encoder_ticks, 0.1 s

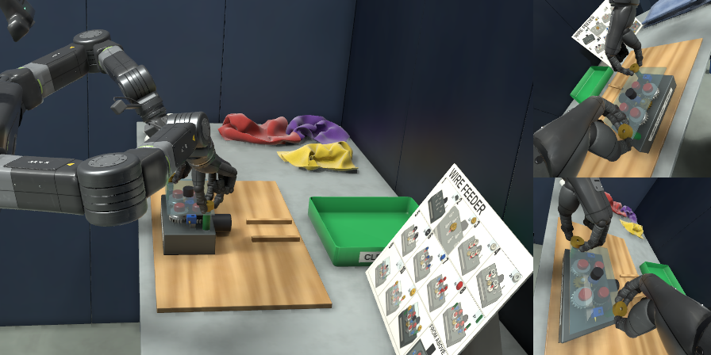R joints 112 38 -95 105 88 -55 21, 514 -46 121, 0 0 -100, 64 76 0, 19, tips 11 29 124, 25 62 125, 6 64 125, -10 40 61, -21 39 55. L joints 118 52 -99 127 76 -61 48, 446 116 121, 0 0 -100, -83 55 0, 19, tips 16 -27 124, 24 -63 126, 6 -61 125, -10 -41 62, -21 -40 56. Torso joints 185. Base. Camera 340 -1445 762, 19 91 -38, 98 -18 8
3318,2478,968,3246,3047,1424,2290,19,11,29,124,25,62,125,6,64,125,-10,40,61,-21,39,55,3395,2641,917,3494,2913,1357,2593,19,16,-27,124,24,-63,126,6,-61,125,-10,-41,62,-21,-40,56,185,0,0,2048

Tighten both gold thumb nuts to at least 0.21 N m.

3319,2477,969,3243,3048,1423,2289,4,20,53,116,22,52,121,5,54,121,-10,40,59,-21,39,53,3395,2640,917,3494,2915,1357,2594,5,17,-49,117,21,-45,120,6,-51,120,-10,-41,59,-21,-40,55,185,0,0,2048
